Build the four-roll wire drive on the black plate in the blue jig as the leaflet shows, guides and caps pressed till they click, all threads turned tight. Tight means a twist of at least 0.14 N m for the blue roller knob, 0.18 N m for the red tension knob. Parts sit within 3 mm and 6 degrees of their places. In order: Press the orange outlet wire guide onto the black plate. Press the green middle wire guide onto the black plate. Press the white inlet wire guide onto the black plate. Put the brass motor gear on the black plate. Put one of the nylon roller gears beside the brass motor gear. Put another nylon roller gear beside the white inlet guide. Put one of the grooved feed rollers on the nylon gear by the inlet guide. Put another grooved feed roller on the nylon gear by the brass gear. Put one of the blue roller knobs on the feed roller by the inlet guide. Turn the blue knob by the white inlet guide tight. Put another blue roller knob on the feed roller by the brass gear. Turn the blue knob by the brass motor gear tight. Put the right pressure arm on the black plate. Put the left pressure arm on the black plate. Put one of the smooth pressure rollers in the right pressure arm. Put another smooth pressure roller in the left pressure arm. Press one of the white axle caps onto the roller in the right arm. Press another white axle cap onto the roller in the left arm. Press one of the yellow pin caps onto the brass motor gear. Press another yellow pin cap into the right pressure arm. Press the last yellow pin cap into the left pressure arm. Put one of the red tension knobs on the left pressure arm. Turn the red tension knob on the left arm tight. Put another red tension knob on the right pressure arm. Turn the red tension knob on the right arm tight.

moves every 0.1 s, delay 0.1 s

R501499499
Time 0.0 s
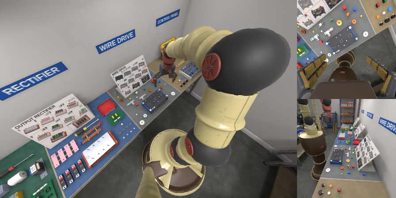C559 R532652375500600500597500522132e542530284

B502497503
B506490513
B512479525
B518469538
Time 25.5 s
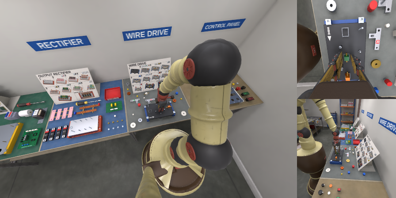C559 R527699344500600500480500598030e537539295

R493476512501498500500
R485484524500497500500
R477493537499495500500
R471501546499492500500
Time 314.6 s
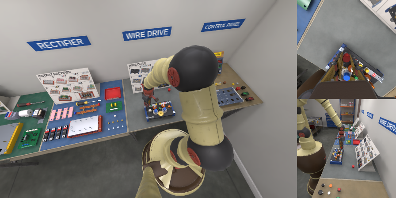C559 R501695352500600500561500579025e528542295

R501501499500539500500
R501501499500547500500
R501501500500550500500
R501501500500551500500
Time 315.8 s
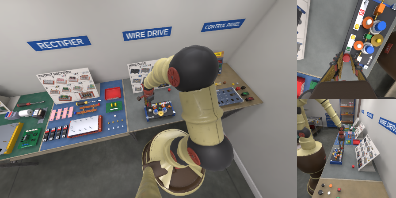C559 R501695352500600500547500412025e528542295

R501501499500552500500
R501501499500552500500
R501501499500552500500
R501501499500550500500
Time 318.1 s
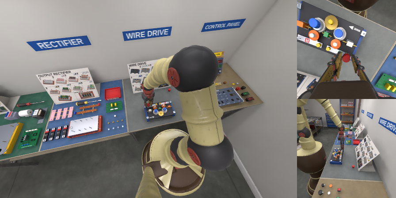C559 R502695352500600500420501440034e528542294

R502499499500483501500
R502500499500470500500
R502500499500458500500
R501499500500451500500
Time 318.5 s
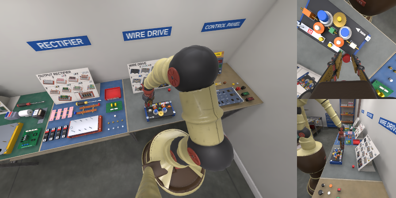C559 R502696352500600500442500419034e528542294

R501498499500448500500
R501498499500447500500
R501498499500447500500
R501498499500447500500
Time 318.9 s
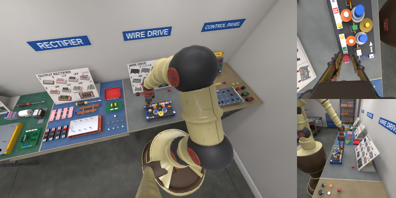C559 R502695352500600500514500401034e528542294

R501498499500447500500
R501498499500447500500
R501498500500447500500
R501498500500447501500
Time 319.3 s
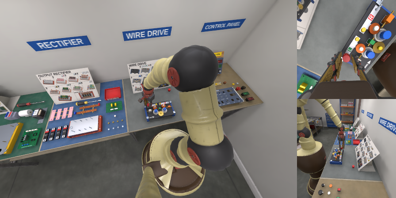C559 R502695352500600500579500439034e528542294

R501498499500447501500
R501498499500447500500
R501498499500447500500
R501498500500447500500
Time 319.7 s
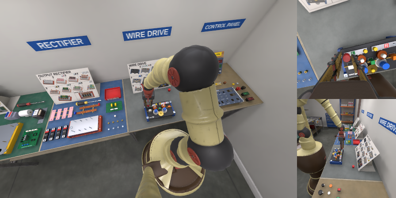C559 R501695352500600500599500511034e528542294

R502499500501448500500
R502499499501448500500
R501499498500447500500
R501498499500447500500
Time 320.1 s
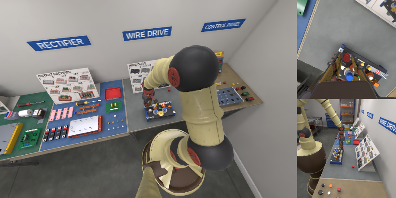C559 R502695352500600500564500577034e528542294

R501498500500447500500
R501498500500447500500
R501499499500447500500
R501499499500447500500
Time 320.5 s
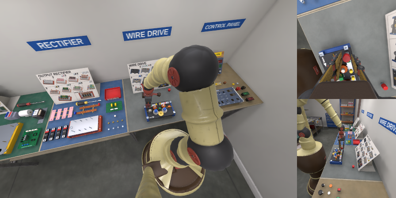C559 R502695352500600500491500600034e528542294

R501498499500447500500
R501498499500447501500
R501498499500447501500
R502499499501447500500
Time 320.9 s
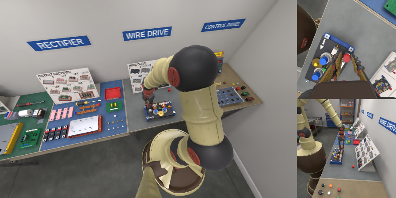C559 R502695352500600500424500565034e528542294

R501499500501447500500
R501499499500451500500
R501498499500459500500
R501498499500470500500
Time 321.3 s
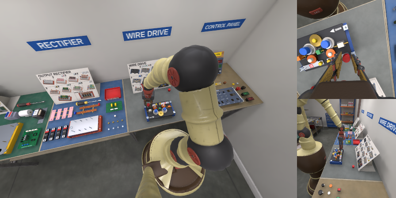C559 R502695352500600500400500498034e528542294

R501498499500484500500
hold
hold
R501499500500501501483
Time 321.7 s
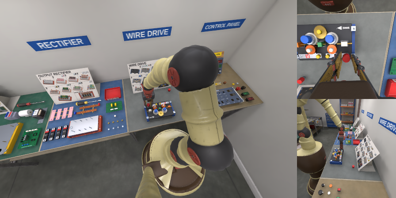C559 R501695352501600500403500477034e528542294

hold
hold
hold
hold
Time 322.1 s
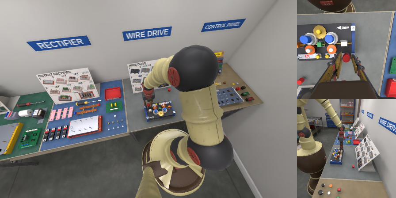C559 R501695352500600500402500478033e528542294

hold
R501498499
hold
R501498499500501500500
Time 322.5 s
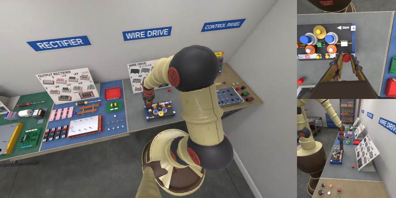C559 R501695352500600500402500478025e528542294

R501498499500510500500
R501498499500523500500
R501498499500537500500
R501498499500547500500
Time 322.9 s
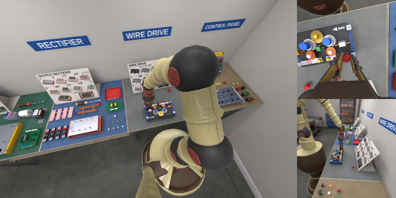C559 R501695352500600500400500500025e528542294

R501498499500551500500
R501498499500553500500
R501498499500553500500
R501498499499553500500
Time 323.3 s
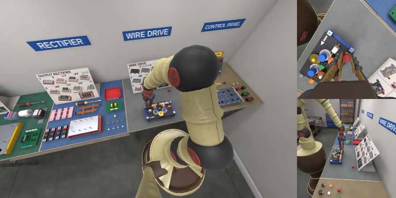C559 R502695352500600500427499568025e528542294

R501498499499553500500
R501498498500553500500
R501498498499553500500
R501498499499553500500
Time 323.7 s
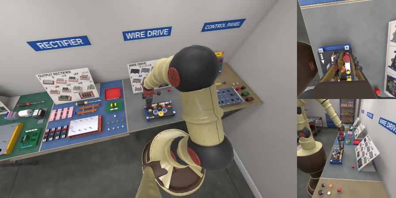C559 R502695352500600501495499600025e528542294

R501498498500553500500
R501498498499553501500
R501498499499553501500
R500498499500553500500
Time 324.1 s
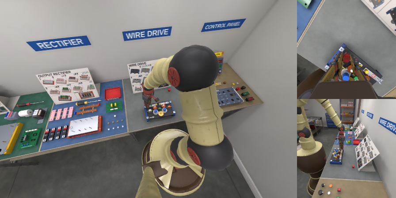C559 R502695352500600501566499575025e528542294

R500498499500553501500
R500498499500553501500
R500498499500553501500
R500498499500553501500
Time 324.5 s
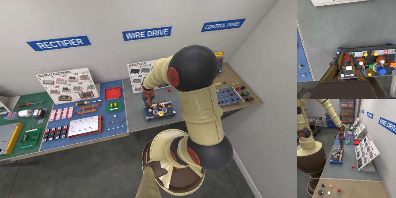C559 R501695352501600500600499508025e527542294

R500498499500553501500
R500498499500553501500
R500498499500553501500
R500498499500553501500
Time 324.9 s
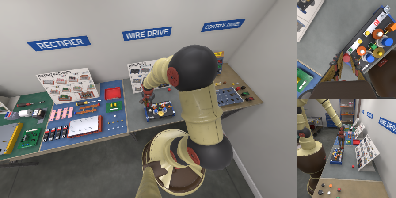C559 R501695352501600500577499436025e527542294

R500498499500553501500
R500498499500554501500
R501498499500554501500
R501498499500553500500
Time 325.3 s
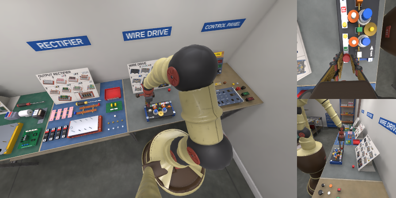C559 R501695352500600500510500401025e527542294

R501498499500553500500
R501498499501553500500
R501498499501546500500
R501498499500537500500
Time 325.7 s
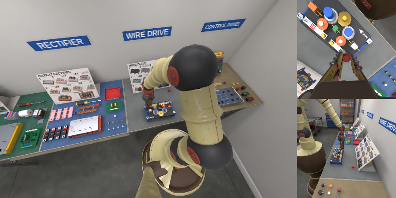C559 R502695352500600500439500421025e528542294

R501498499500523500500
hold
hold
R501498499501500500510
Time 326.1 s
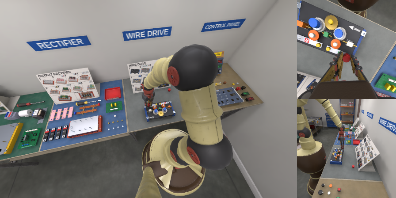C559 R502695352500600500420500440025e528542295

R501498499500500500509
R501498499500500500500
hold
hold
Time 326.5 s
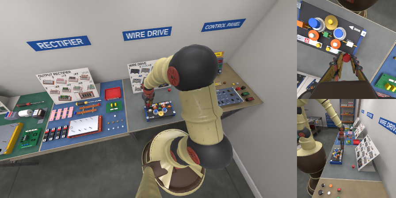C559 R501695352500600500420500440028e528542295

hold
R501499500500499500500
R501499500500489500500
R501498499500477500500
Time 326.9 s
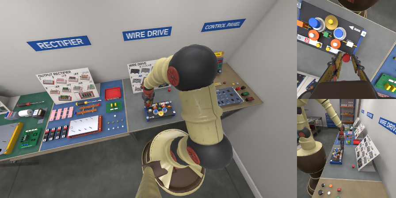C559 R501695352500600500421500439034e528542295

R501498499500464500500
R501498499500454500500
R501499499500448501500
R501499499500447501500
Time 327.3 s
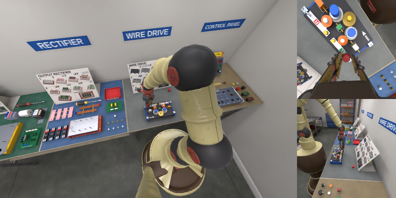C559 R501695352500600500466500406034e528542295

R502498499500447500500
R502498500501447500500
R501498500500447500500
R501499499500448500500
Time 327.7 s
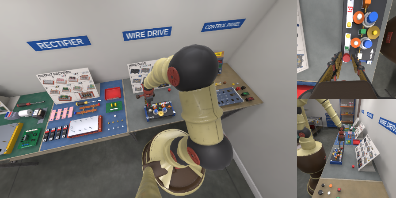C559 R502695352500600500542500409034e528542294

R501498499500448500500
R501499499500447500500
R501498499500447500500
R501499499500447500500
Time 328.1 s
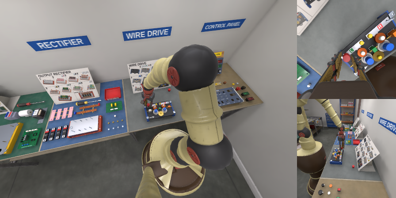C559 R501695352500600500593500464034e528542295

R502498500500447500500
R502499500500447500500
R501498500500448500500
R501499499500448500500
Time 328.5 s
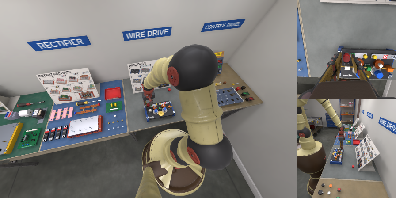C559 R502695352500600500592500539034e528542295

R501498499500447500500
R501499499500447500500
R501498499500447501500
R501499499500447501500
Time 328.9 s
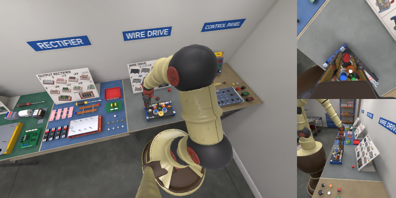C559 R501695352500600500539500592034e528542295

R502498499500448500500
R501498499501448500500
R501498500501447500500
R501499499500447500500
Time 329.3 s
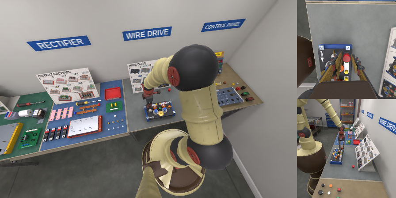C559 R501695352500600500465500594034e528541294

R501499499500447500500
R501499500500447500500
R501498499500447500500
R501498499500448500500
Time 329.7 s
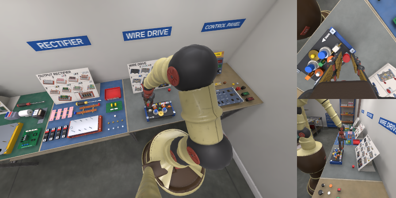C559 R502695352500600500409500542034e528542295

R501498499500455501500
R501499499500463501500
R502499499501477500500
hold
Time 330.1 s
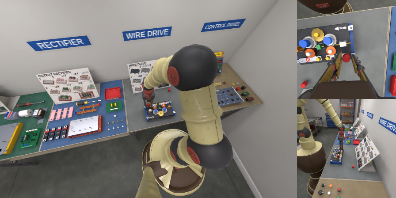C559 R501695352500600500402500482034e528542295

R501498499500499500500
hold
R501498500500500500483
hold
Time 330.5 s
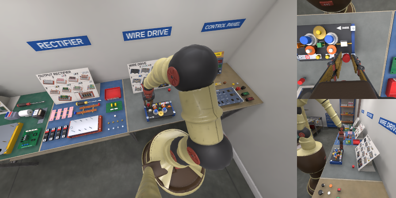C559 R502695352500600500402500479034e528542295

hold
hold
hold
hold
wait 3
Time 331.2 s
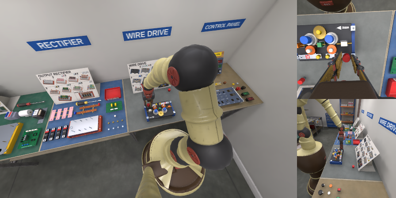C559 R501695352500600500402500479030e528542295

hold
hold
hold
R501499499500501500500
